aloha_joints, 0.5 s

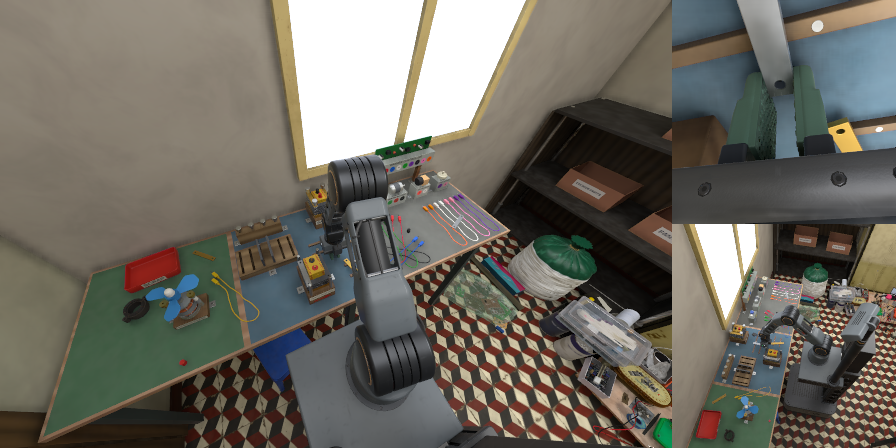R joints 9 45 110 0 25 -6, 474 -67 20, 0 0 -100, -6 -100 0, 16. Torso joints 517. Base. Camera 12 134 763, 61 -27 -75, -41 -91 0
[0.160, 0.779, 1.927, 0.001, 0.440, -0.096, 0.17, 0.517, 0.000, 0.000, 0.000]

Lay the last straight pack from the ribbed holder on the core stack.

[0.154, 0.625, 1.983, 0.001, 0.537, -0.090, 0.11, 0.517, 0.000, 0.000, 0.000]
